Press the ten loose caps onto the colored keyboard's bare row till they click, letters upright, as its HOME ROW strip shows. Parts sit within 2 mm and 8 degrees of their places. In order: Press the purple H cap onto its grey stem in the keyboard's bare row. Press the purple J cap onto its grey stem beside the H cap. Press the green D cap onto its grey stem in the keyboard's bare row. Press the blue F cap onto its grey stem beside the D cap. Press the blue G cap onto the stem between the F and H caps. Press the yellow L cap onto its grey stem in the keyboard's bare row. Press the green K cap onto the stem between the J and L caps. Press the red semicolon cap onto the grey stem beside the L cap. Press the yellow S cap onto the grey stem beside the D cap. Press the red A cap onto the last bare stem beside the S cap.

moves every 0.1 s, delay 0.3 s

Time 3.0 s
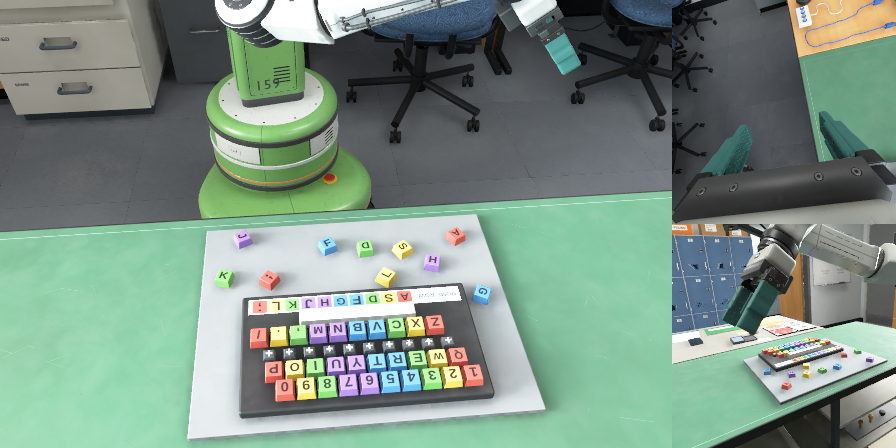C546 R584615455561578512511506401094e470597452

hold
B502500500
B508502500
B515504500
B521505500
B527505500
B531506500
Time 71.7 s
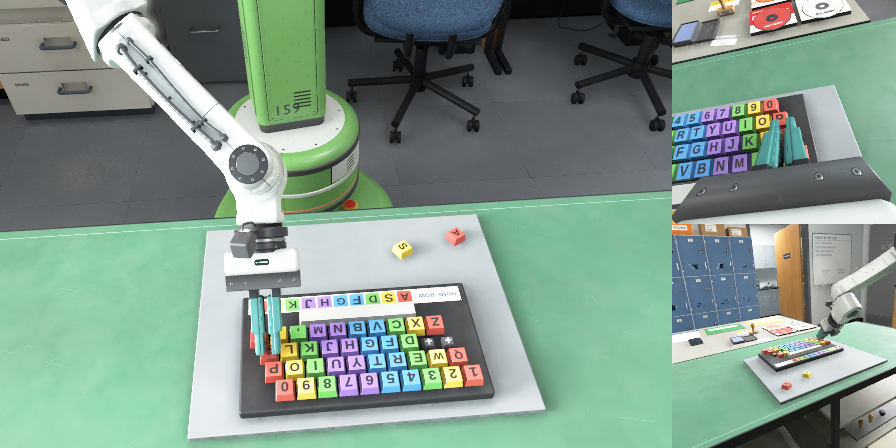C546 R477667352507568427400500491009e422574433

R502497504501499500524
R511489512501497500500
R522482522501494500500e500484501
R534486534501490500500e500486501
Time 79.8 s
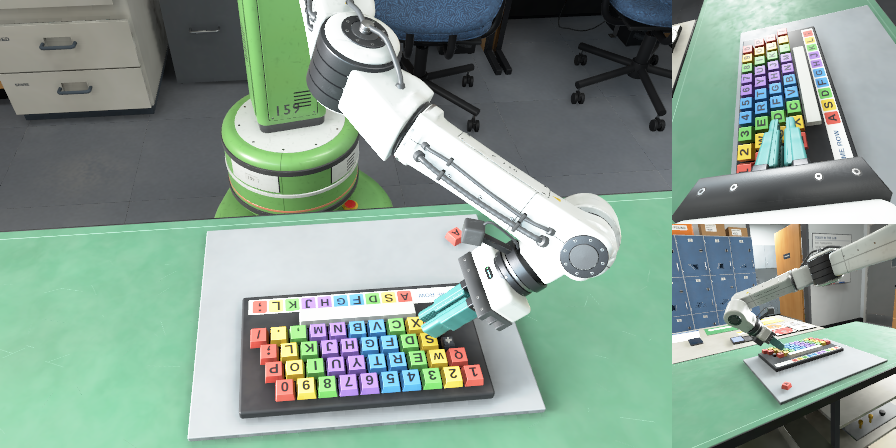C546 R529665362430571492489500599009e504592404

R521499563499483505500e526484504
R521500563499484505500e534488507
R520505561499484505500e539498510
R517512551499486504500e533511510
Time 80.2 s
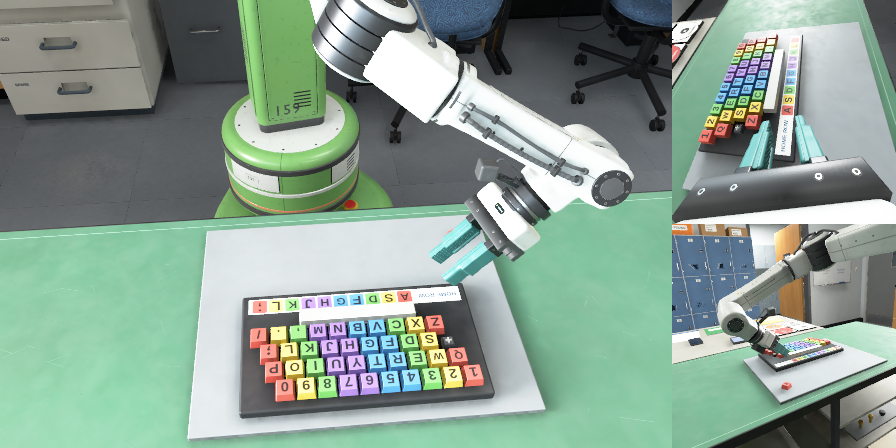C546 R536662383429566476468501595033e507580403

R514519538499490502500e527520510
R508518521499495501500e517516507
R503512508
hold
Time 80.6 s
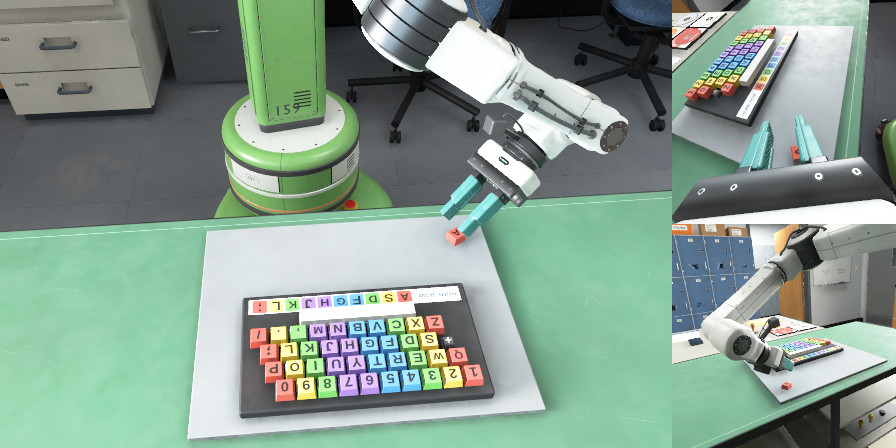C546 R545665409433561457446500584033e521579407

R500502500
hold
hold
hold
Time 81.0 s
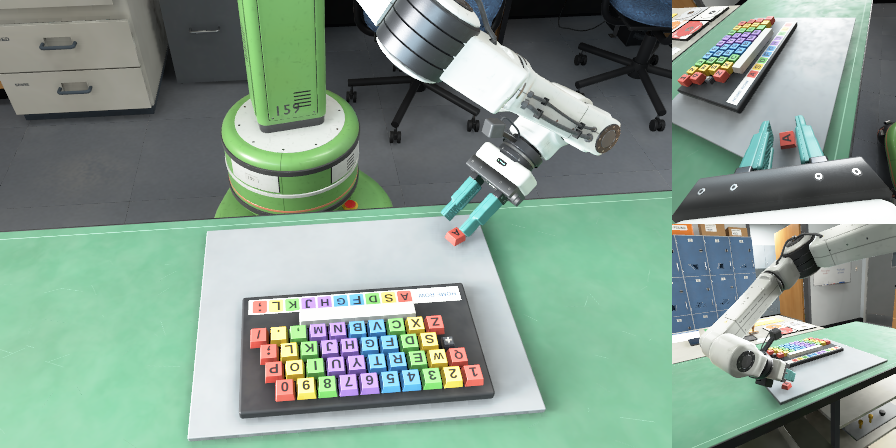C546 R546669413434560455444500583033e526584409

R500507500
R500514500500500500482
R499511500
hold
R500500500
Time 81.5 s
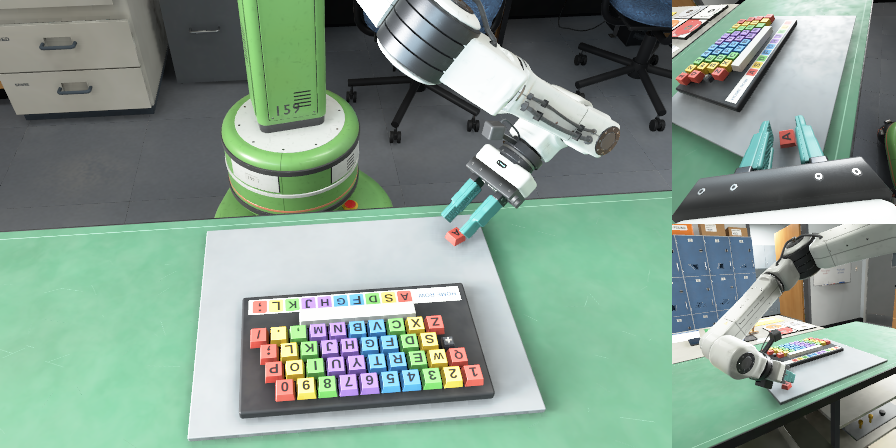C546 R546671413434560455444500583033e526585409

hold
hold
hold
hold
hold
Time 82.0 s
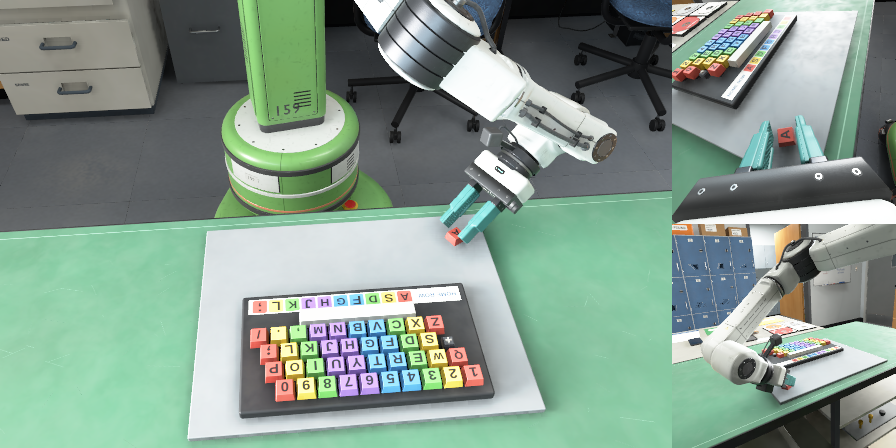C546 R546673412434560455444500583033e526587410

hold
R500499500
R500495500
R499489496500501500500
R496479482500505500500
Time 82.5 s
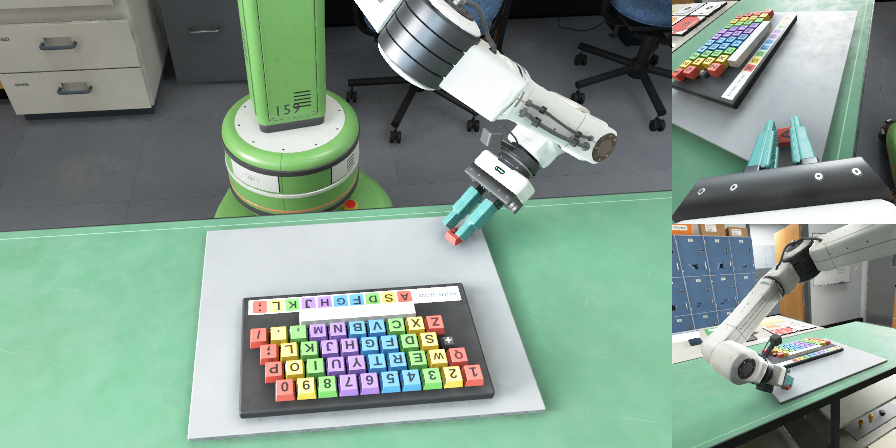C546 R546673413434560455444500583020e526587410

R493471466500509500500
R489475448501514500500
R486484436500518500500
R485493431500519500500
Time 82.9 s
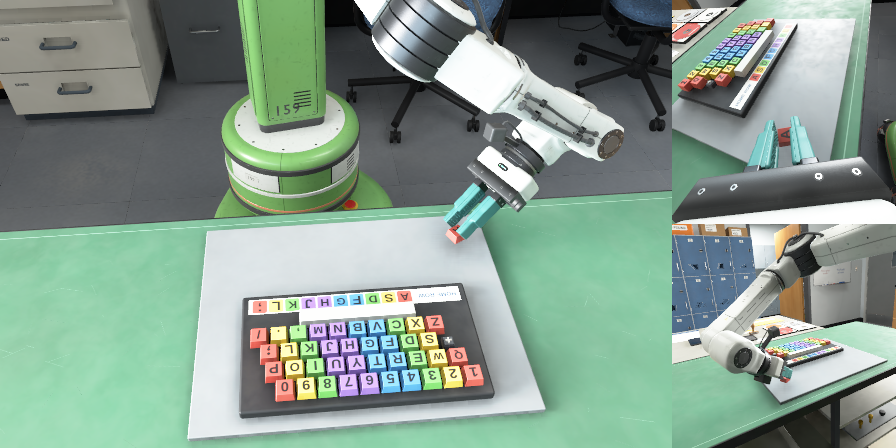C546 R545667408432560458447500585020e524583408

R486497432500518500500
R488500440499516500500
R490500449499513500500
R492502460499510500500
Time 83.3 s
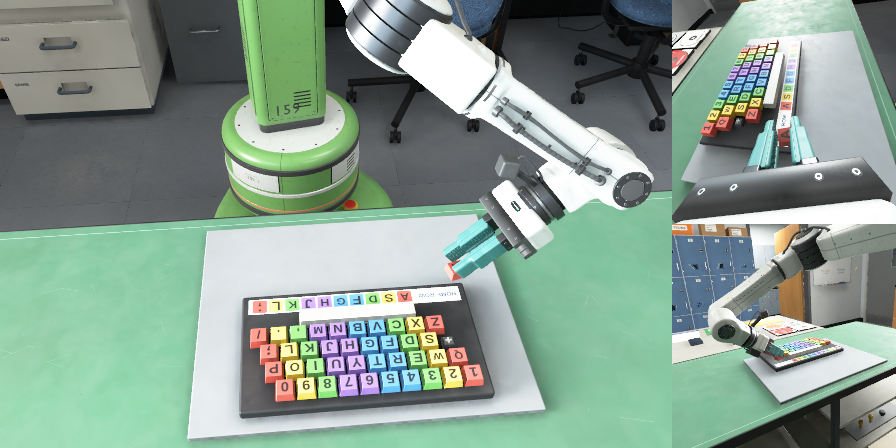C546 R540661381424561477471499596020e517579406

R495505474499506500500
R498507488500503500500
R500505497
hold
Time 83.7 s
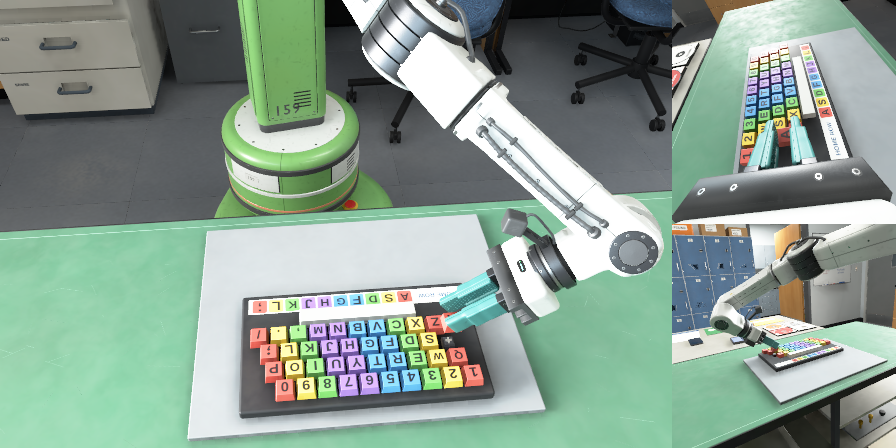C546 R535661361421561492490500599020e521586408

hold
hold
hold
hold
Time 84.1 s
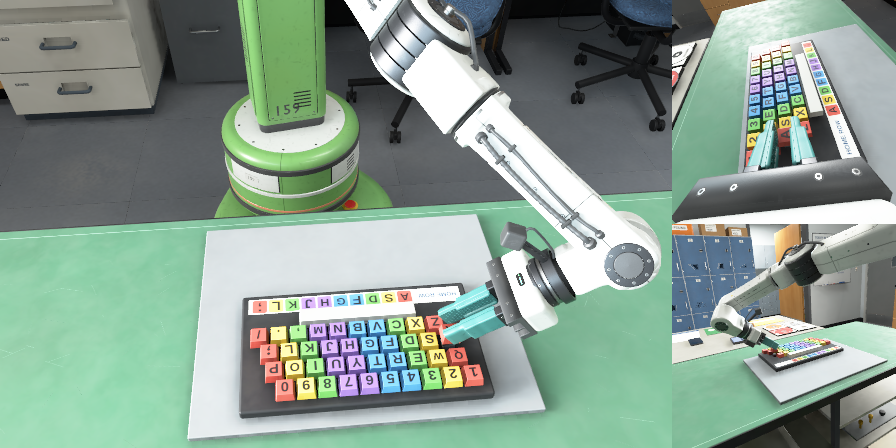C546 R535663360421561493491499600020e524589409

hold
R501500501
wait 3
R500504501
R500508501
R500508501
R500505500499500500510
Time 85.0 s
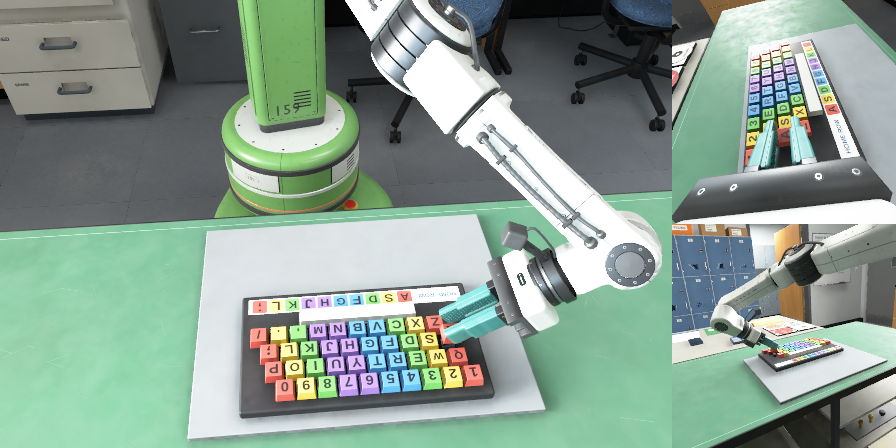C546 R535663360421561493491499600020e524589409

R500503500499500500506
hold
hold
R500499500
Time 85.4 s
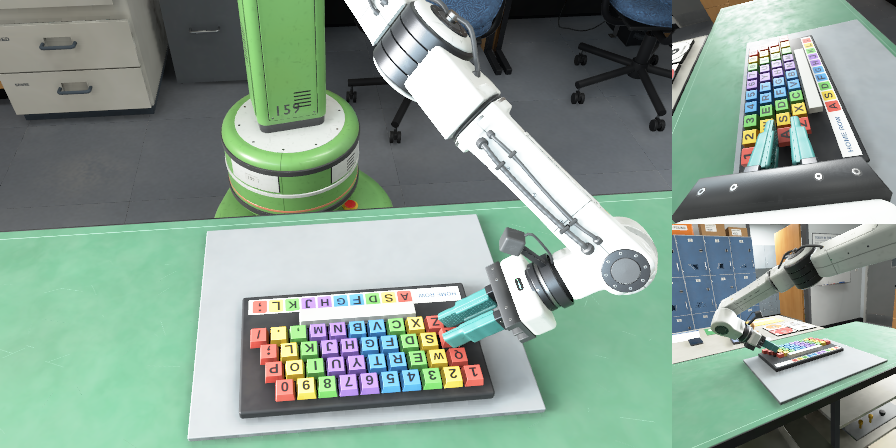C546 R536666360421561493491500600020e525592410

R500497500
R500496500500500500483
hold
hold
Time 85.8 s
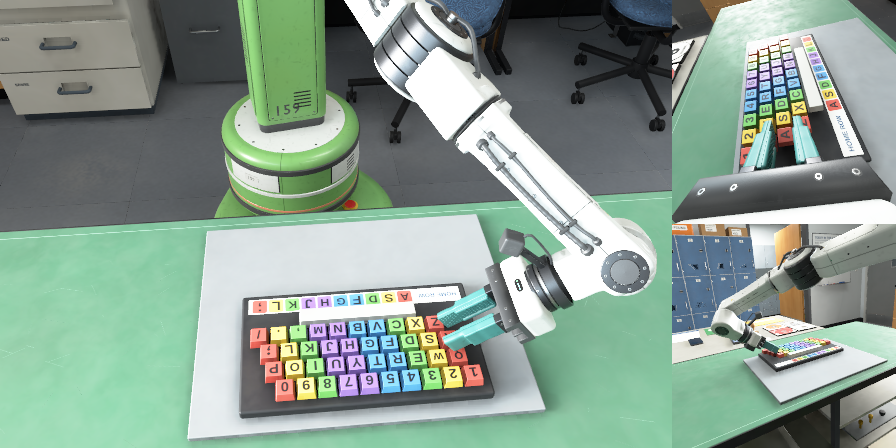C546 R536667360421561493491500600026e525592410

hold
hold
R500502500
R499505501
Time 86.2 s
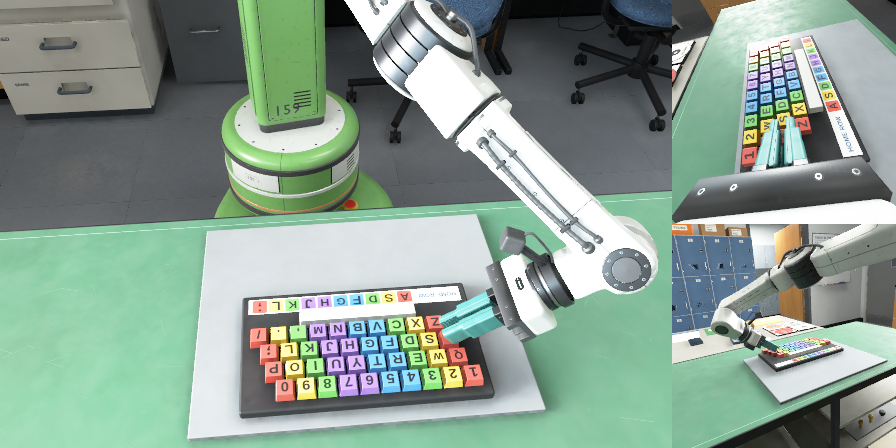C546 R536666360421561493491500600009e525591410

R499506501
R500506501
R500506501
hold
hold
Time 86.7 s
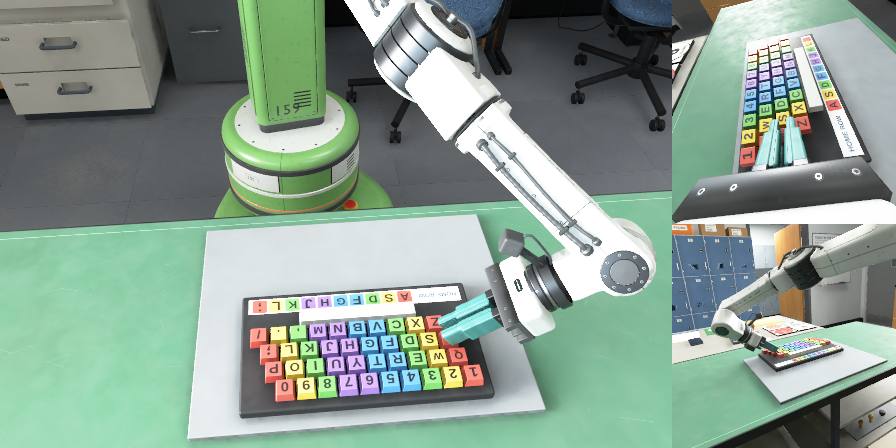C546 R535667360421560493491500600009e525592410

R499502501
R499498502501499499540
R498487504501497500540
R497475507500493500540
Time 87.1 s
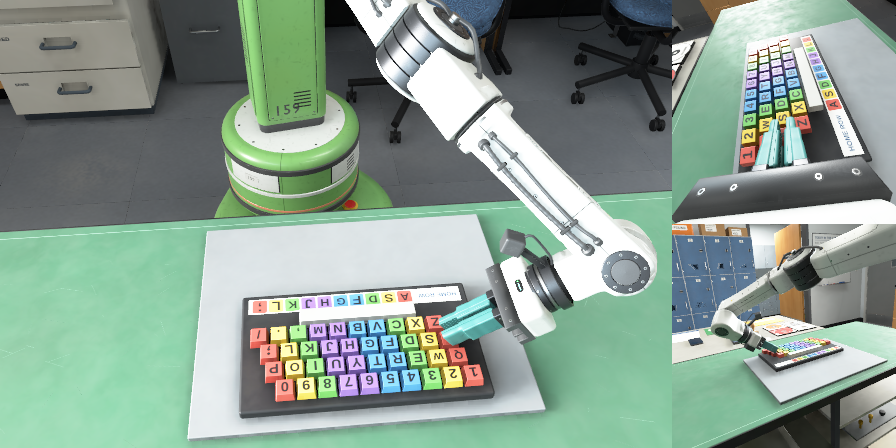C546 R536667360420560493491501600009e526593411

R496471513500487500540
R495473518500483500540
R494475521500480500540
R493477525500477500540
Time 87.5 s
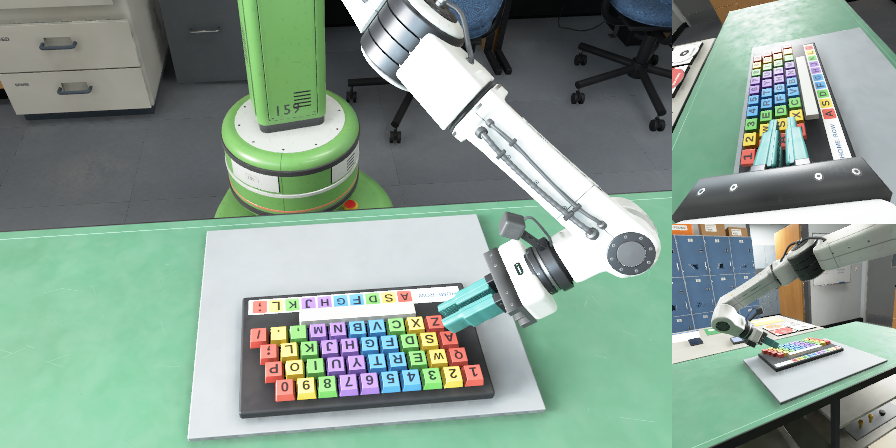C546 R535662362421560489486500599011e521586408

R492478528501474500540
R492484531501473500540
R492491531500472500537
R494497526500477500500
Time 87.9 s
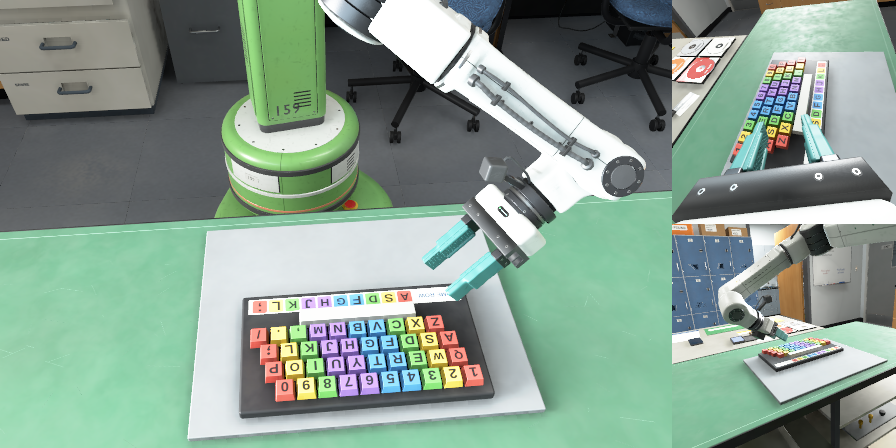C546 R533651370428560466458501591047e509569404

R497499517501485500500
R499500508501493501500
hold
R500500501500500500500
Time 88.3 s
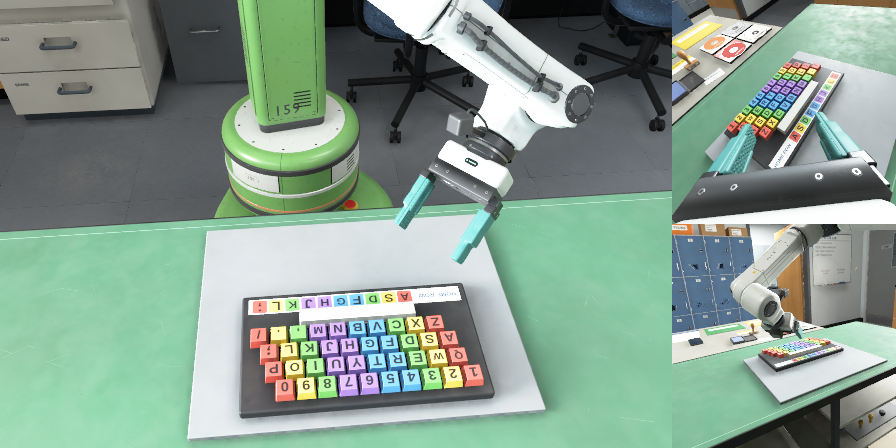C546 R529647383447560440425501567088e501556405

hold
hold
hold
hold
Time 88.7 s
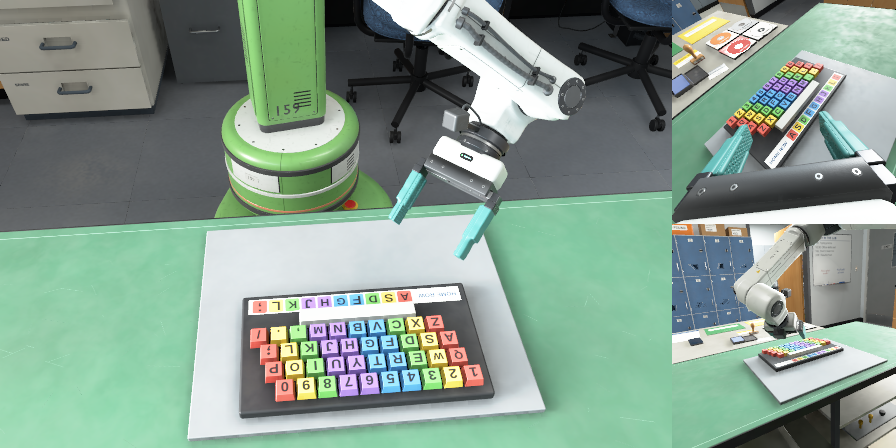C546 R529647384449560438423500564093e500555405

hold
hold
hold
hold
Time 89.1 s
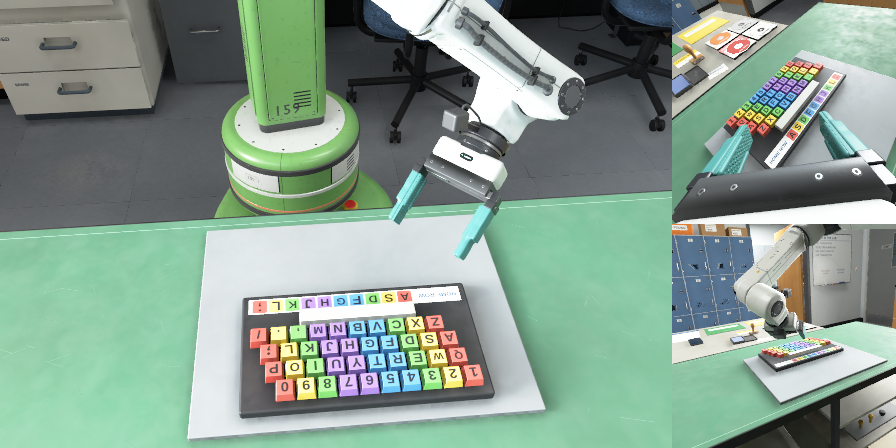C546 R529647384449560439423500564093e500555405

hold
hold
hold
hold
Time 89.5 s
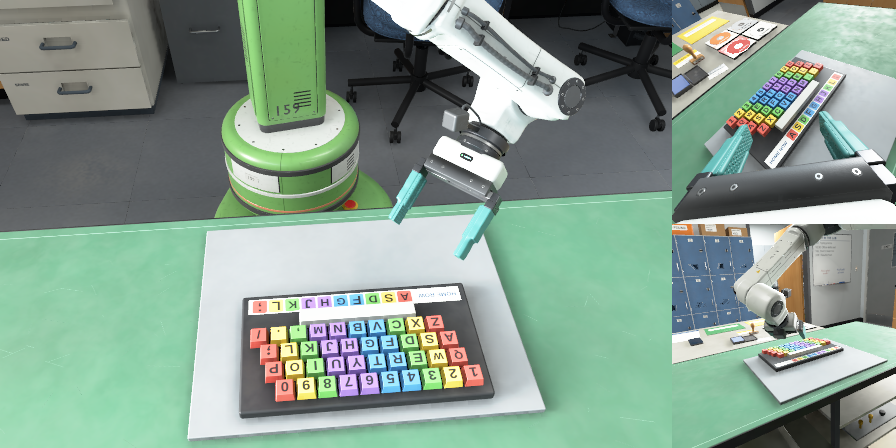C546 R529647384449560439423500564093e500555405

done
